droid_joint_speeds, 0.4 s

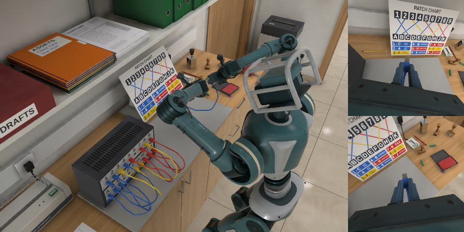R joints 133 40 -117 122 -103 78 95, 485 -181 248, 64 -18 -75, -26 -97 1, 14. L joints 129 21 -116 110 -112 63 94, 533 38 250, 76 -6 -64, -8 -100 0, 14. Torso joints 402. Base. Camera -276 888 1150, 52 -54 -66, -72 -69 0

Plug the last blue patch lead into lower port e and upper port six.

[0.00, 0.00, 0.00, 0.00, 0.00, 0.00, 0.01, 1.00, 0.00, 0.01, 0.00, 0.01, 0.00, 0.00, 0.00, 1.00, 0.000, -0.035, 0.053, 0.088]
